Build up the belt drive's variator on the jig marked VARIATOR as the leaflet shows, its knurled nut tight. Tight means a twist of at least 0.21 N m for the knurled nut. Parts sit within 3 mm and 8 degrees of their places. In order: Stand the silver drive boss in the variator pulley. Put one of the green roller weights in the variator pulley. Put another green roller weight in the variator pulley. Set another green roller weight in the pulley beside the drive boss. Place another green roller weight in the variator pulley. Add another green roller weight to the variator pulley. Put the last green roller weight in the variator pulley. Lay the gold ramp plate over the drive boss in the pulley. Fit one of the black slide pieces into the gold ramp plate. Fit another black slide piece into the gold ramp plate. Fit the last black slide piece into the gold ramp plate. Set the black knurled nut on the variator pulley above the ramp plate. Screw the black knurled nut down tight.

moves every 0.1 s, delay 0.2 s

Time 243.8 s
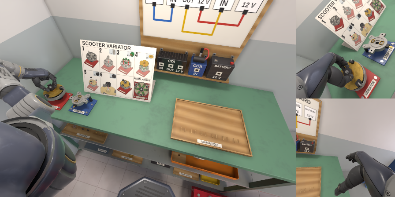C552 R621572274501587549568464563096t515488623i521606624m504606625r487607622l472604602e603609203 L367629374499600500436500423022t520472624i524434626m505436625r489457556l478458550e406588309 E518552

Lt505475491i497519493m500512495
L501498495499504500500t518482495i497518494m499513495
R501500496500500500500 L499498494499509500500t514493499
L499499493499510500500t514492498i498516494m499512495
Lt514490497i497518494m499513494
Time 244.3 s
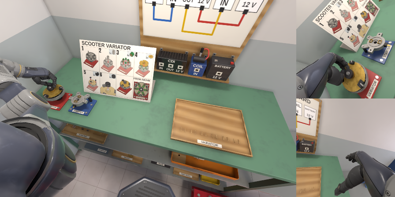C552 R621572273500587549569464563096t515488623i521606624m504606625r487607622l472604602e603609202 L368629374500600500431500428000t503448614i523440624m506442623r489457556l478458550e404584308 E518552

Lt513489496i497519493m499514493
Lt513488496
Li496520492m499515493
L499499492t511491497i496517494m499512494l500501501
L499496492t511507504i498505498m500501498r500501504l501502503
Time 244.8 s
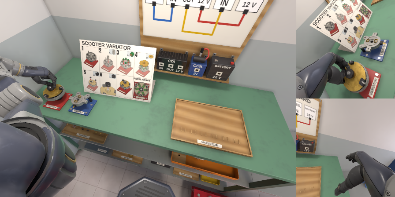C552 R621572273501587548568464564096t515488623i521606624m504606625r487607622l472604602e603609201 L368629374499600501425500434000t504447616i525440626m506443625r489457556l478458550e402578309 E518552

L499494492499498500500t508525507i500492499m501489500r501502508l501502506
L499491492499493500500t507531507i501488499m501485500r500502505
L499493493499484500500t509534507i500487499
L500498498500474500500t507520502i499492500r500500502l500500502
L501500500500469499500t504506501i498498500
L501500500500464499500t502499500m500499500l500500502
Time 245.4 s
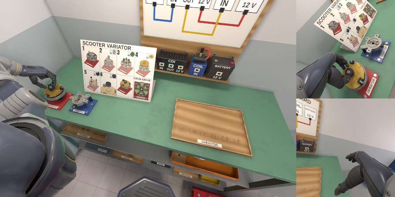C552 R621572274501587549568464563096t515488623i521606624m504606625r487607622l472604602e603609203 L367626373499600500434500425032t511476623i525429625m506429625r490459562l478460556e405586309 E518552

L500500499499456500500t500496500r500500502
L501500498499450500500
L501499498500447500500t499499500l501500501
L500499499500447500500
L500499500500447500500
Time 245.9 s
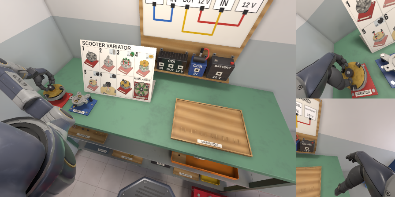C552 R621572274501587548568464564096t515488623i521606624m504606625r487607622l472604602e603609202 L367626373500600499504499400038t516480624i523427625m506427625r490459565l478460559e420607306 E518552

L500499500500447501500
L500499500499447501500l500501500
L500500500499453500500
L500503500499468500500
L499506499499481501500
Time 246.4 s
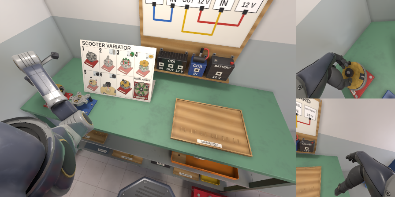C552 R621572274501587549568464564096t515488623i521606624m504606625r487607622l472604602e603609203 L367626373501600500588499452038t515480624i523427625m506427625r490459566l479461559e434612308 E518552

L499506499500489501500
L500504499500493500500
R500499499
hold
hold
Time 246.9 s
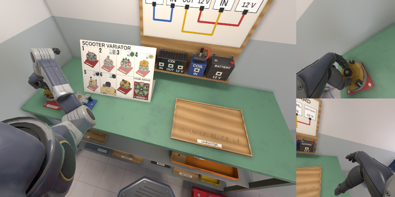C552 R621572274501587549568464564096t515488623i521606624m504606625r487607622l472604602e603609202 L367629373500600500599500488038t515480624i523427625m506427625r490459566l479461559e436609312 E518552

L500500499500496500500t500498500i500501500m500502500
L500500499500493500500t500496500i500504500m500505500
L500500500500493500500
L500499500500497500500t500496500i500503500m500505500
L500499499500513500500t500497500i500503500m500505500
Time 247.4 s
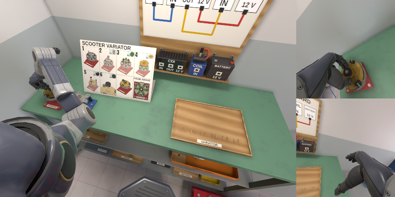C552 R621572274501587549568464564096t515488623i521606624m504606625r487607622l472604602e603609203 L367629373500600500600500494035t515478624i523428625m506429625r490459566l479461559e436609312 E518552

L500499499500529500500t500497500i500503500m500505500
L500499499500535500500t500501500i500503500m500499500
L500499499500534500500i500501500
L500500499501521500500t501488497i500504499m500507497r500500499
Lt502475493i499510497m499514495r500500497l501499498
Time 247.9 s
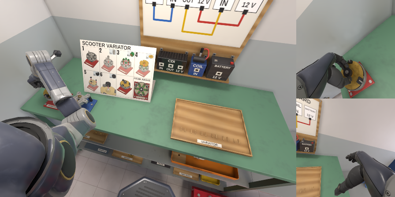C552 R621572274501587549568464564096t515488623i521606624m504606625r487607622l472604602e603609203 L367629373500600499593500462028t515475624i523432625m506433626r490459566l479461559e435612309 E518552

Lt502472490i499513496m499515494
R500500499 L500499499500500500500t501478493i499510497m500512496r500500497l501500497
Lt502478493r500500497l500500498
L499499499500503500500i498510497l500500498
L499499499500517500500r500500497l500500498
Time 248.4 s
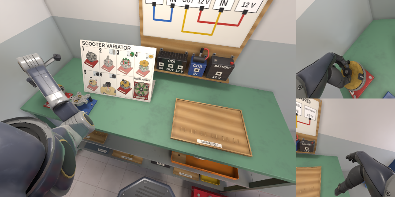C552 R621572274501587549568464564096t515488623i521606624m504606625r487607622l472604602e603609203 L367629373500600500584500446023t516472624i524434625m506434625r490459563l479461557e434613307 E518552

L500499500500530500500t501476492i498511497m499513495l500499498
L500499500500522500500t499472490i498513496m499514494r500499497l500499498
L501499500501508500500t496469488i499515495m500514494l500499498
Lr500499498l500499498
Lt494469487r500499498
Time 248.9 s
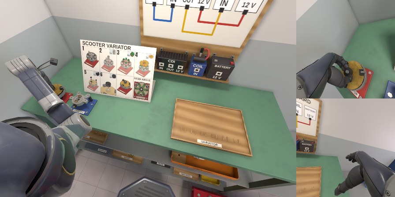C552 R621572274501587549568464564096t515488623i521606624m504606625r487607622l472604602e603609203 L367629373500600499564500424023t522473624i523434625m505437625r490459559l479460554e431613305 E518552

L501499500500503500500t493469487l500499499
L501499500500514500500
L501499500500524499500
L500499500500518500500t491470488r499499499
hold
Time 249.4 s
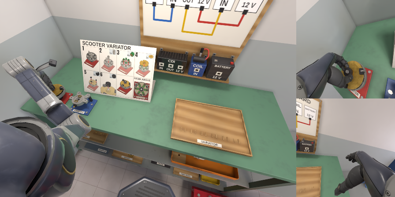C552 R621572274501587549568464564096t515488623i521606624m504606625r487607622l472604602e603609203 L367629373500600500557500418022t522472624i524434625m505436625r490458556l478458551e430613305 E518552

Lt488470488
hold
L500499499500503499500t487470487i498513496
L500499499500514499500
L500499499500524500500t485470487m501515493
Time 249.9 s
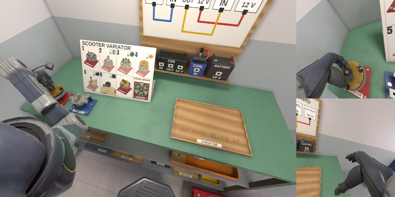C552 R621572274501587549568464564096t515488623i521606624m504606625r487607622l472604602e603609203 L367629373500600500544500410021t523471624i524435624m505436625r490457556l478458551e428612305 E518552

L500499499501519500500
hold
Lt498472489i497516495m500513494
Lt515478492m499512494
Lt512490497i497515495m499513494
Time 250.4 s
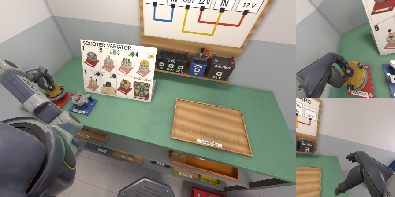C552 R621572274501587549568464564096t515488623i521606624m504606625r487607622l472604602e604609202 L367629373500600501521501402005t501457617i525435625m506440624r490457556l478458551e424610305 E518552

L505497496t509500502i499509498m500506497r500501502l501501501
L505495496499499499500t510517508i500498500m500495501r500501504l500501503
L505492496499495499500t508529509i500491501m501487502r501503507l501503506
L505491496499489500500t508532509i500490501m500487502r500502508l501502506
L504496497499477500500t508529506m500491501r500501505
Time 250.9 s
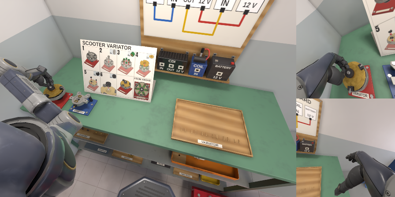C552 R622572274501587548568464564096t515488623i521606624m504606625r487607622l472604602e604609202 L367628373500600500522500402000t504451616i524436625m506439624r490458559l478459553e424610304 E518552

L501500499500467500500t505511502i500497500r500500502
L499501500500463500500t503501500r500500501l500500502
L499500500500462500500l500500501
L499499499500462500500t500497500
L500500498500463500500
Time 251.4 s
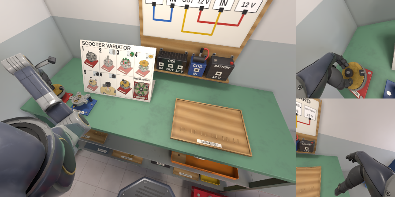C552 R621572274501587549568464564096t515488623i521606624m504606625r487607622l472604602e603609202 L367626373500600500568500427039t515482625i524427625m506427625r490460565l479461559e430613306 E518552

L500503499500471500500
L500506500499481501500
L500507499499488500500
L500506499500492500500
L500503499
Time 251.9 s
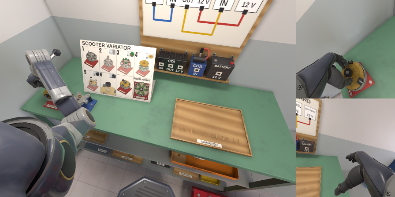C552 R621572274501587549568464564096t515488623i521606624m504606625r487607622l472604602e603609202 L367628373500600500596500472037t516479625i524427625m506427625r490460566l479461559e435611310 E518552

L500501499500499500500
hold
hold
L500499499500497500500t499495500i500504500m500504500
L500499499500494500500t499494500i500505500m500505500
L500499500500495500500t500494500i500505500m500505500
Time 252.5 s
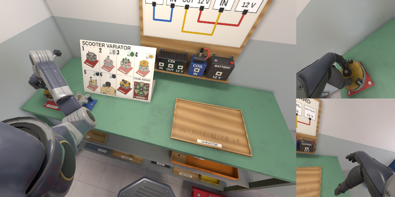C552 R621572274501587549568464564096t515488623i521606624m504606625r487607622l472604602e603609202 L367630373500600500597500478037t516479625i524427625m506427625r490460566l479461559e436611310 E518552

Lt500497500i500505500m500505500
L499499499500502500500t500499499i500505500m500503500
L499499499500506500500i500505500m500500499
L500499499500515500500t501489497i499503499m500504498
L500499499501523500500t502475493i499509497m500510496r500499498l500499498
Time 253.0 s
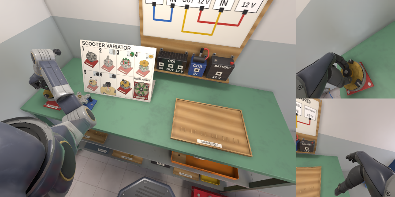C552 R621572274501587549568464564096t515488623i521606624m504606625r487607622l472604602e603609203 L367630373500600500598500483027t515476625i524434626m506433626r490460566l479461559e436610311 E518552

L500499498501525500500t502470491i498512496m500513496r500500497l501500497
L499499498500524500500t501468489i498514495m500513495r500500497l501500497
L499499499500515500500t500467487i498516494m500515494r500500497l501499498
Lt498464484i498518493m500515493r500500497l501500498
L500499500501501500500r500500497l500500498
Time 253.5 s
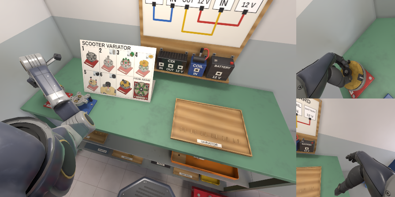C552 R621572274501587549568464564096t515488623i521606624m504606625r487607622l472604602e603609203 L367630373500600499585500447023t519472625i524434625m506435625r490460563l479461557e434613307 E518552

Lt496464485r500500497l500500498
L500499501500503500500r500499497l500500498
L500499501500515500500
L500499500501525500500t495464484r500499498l500499498
L500499501501519500500
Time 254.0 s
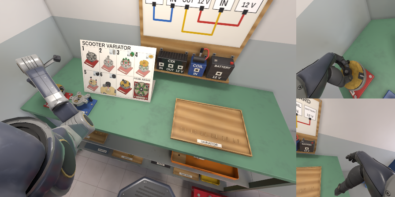C552 R621572274501587549568464564096t515488623i521606624m504606625r487607622l472604602e603609203 L367630373500600499581500442022t520472625i525435625m506436625r490460559l479460553e434614306 E518552

L501498501t491465484m500513494r500499499
L502498501500503500500
Lt488465484m500512495r499499499l500499499
hold
L502498502501501500500t494472490i498514496m500509496
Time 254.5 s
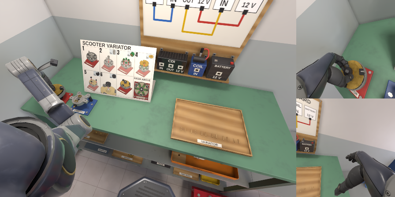C552 R621572274501587549568464564096t515488623i521606624m504606625r487607622l472604602e603609203 L367630373500600499566500424021t524472624i524434625m506437624r490459557l479459552e432614305 E518552

L502498502501498500500t496491498i499505499m500503499r501500500
L501497501500496500500t500501500i500499500m500499500l500501501
L501497501500495500500t500502500i500498500m501498500
L502497501500495500500t500502500i500497500m501496500
L502494500500496500500t500503500i500495500m500496500
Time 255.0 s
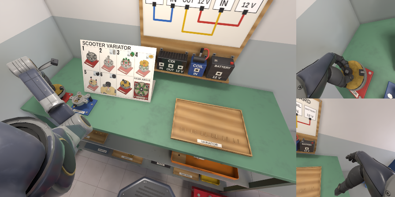C552 R621572274501587549568464564096t515488623i521606624m504606625r487607622l472604602e603609203 L367630373500600500568500427024t524473625i524433625m505437625r491458556l478459551e432614305 E518552

L502489498501498500500t496512499i500488500m500487499r499501502l500500502
L508478493504500502500t494519499i500481500m500478499r499502506l501501505
L516469487508501504500t494520500i500480500m501478500
L526469482510501506500t495513500i499489500
L533473478511501506500r500500502l500500502
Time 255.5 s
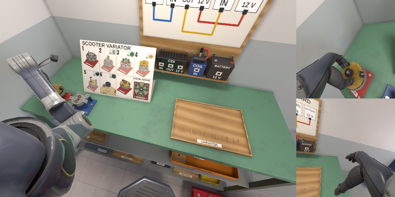C552 R621572274501587549568464564096t515488623i521606624m504606625r487607622l472604602e603609202 L369624372498600502572503431050t520485624i524420625m506421625r490459559l478460554e433614305 E518552

L536477476511502506500r500500502
L534481477510502506500r500500502l500500502
L525486483508501504500r500500502
L515492489505500502500r500500502
L507497494l501500501
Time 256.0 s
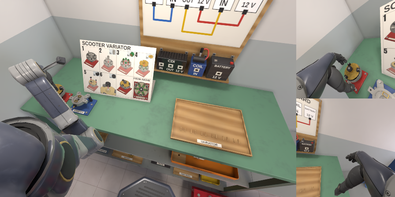C552 R621572274501587549568464564096t515488623i521606624m504606625r487607622l472604602e603609203 L385609362486596523568526432075t515498624i523408625m506408625r490460564l478460558e443624294 E518552

hold
hold
hold
hold
hold
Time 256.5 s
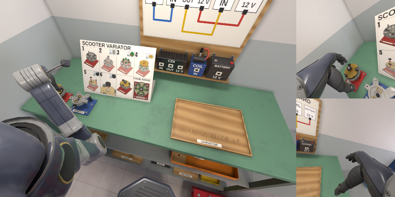C552 R621572274501587549568464564096t515488623i521606624m504606625r487607622l472604602e603609203 L390607360484595527568531433075t515499624i523408625m506408625r490460566l479460559e446626290 E518552

L499500499
hold
hold
L499500499
hold
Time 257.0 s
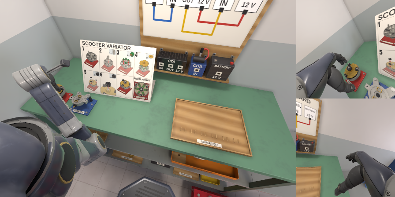C552 R621572274501587549568464564096t515488623i521606624m504606625r487607622l472604602e603609203 L389607360484595527568530433075t515499624i523408625m506408625r490460566l479460559e446626290 E518552

hold
hold
hold
hold
hold
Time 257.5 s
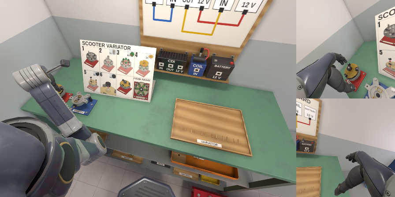C552 R621572274501587549568464564096t515488623i521606624m504606625r487607622l472604602e603609203 L389607360484595527568530433075t515499624i523408625m506408625r490460566l479460559e446626290 E518552

done
